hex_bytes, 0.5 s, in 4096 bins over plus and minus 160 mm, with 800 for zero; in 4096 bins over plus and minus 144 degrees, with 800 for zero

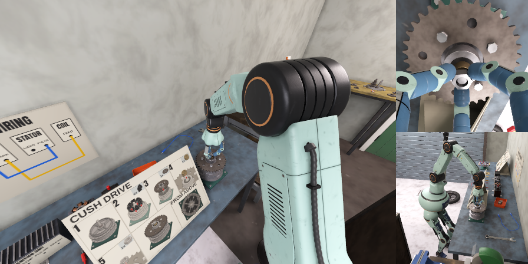R 64 527 492, 0 100 1, 43 1 -90, 17, tips 0 -16 147, 14 8 147, -15 8 147. Base. Camera 1534, 0 62 78, 100 0 0

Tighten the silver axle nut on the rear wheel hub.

8008008008017FF7B4D338007D58048208128057DD81C800800800800
